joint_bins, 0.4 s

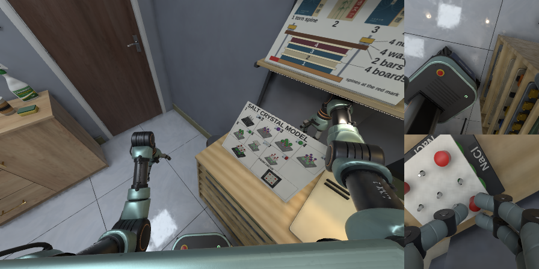R joints 57 36 33 19 -95 -37, 580 -588 894, 0 0 -100, 99 14 0, 6, tips 0 -12 145, 12 11 146, -12 11 146. L joints 13 -5 100 -5 -113 136, 475 213 805, 0 0 -100, 73 -68 0, 126, tips 0 75 145, 12 -74 147, -12 -74 147. Torso joints 700. Base. Camera 132 -5 1459, 65 -3 -76, -4 -100 0

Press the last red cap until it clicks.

129 127 125 127 130 128 26 128 128 128 128 128 128 128 128 128 128 128 128 128 128 128 255 128 128 128 128 128 128 128 128 128 128 128 128 128
